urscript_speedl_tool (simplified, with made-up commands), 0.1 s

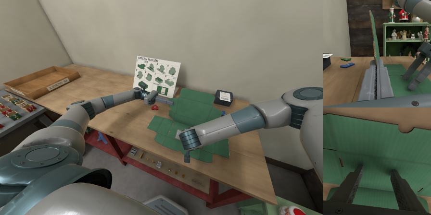R 165 579 349, 22 83 52, -92 0 39, 60. L 65 449 525, 92 0 -39, -38 -13 -91, 2. Base. Head 26 43. Camera 598, 0 68 73, 100 0 0

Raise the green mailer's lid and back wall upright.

right: speedl(in_tool([0.000, 0.000, 0.000, 0.00, 0.00, 0.00]), a=5)
right: rq_move(136)
left: speedl(in_tool([0.000, 0.000, 0.000, 0.00, 0.00, 0.00]), a=5)
left: rq_move(255)
set_base([0.000, 0.000, 0.00])
set_head([0.00, 0.00])
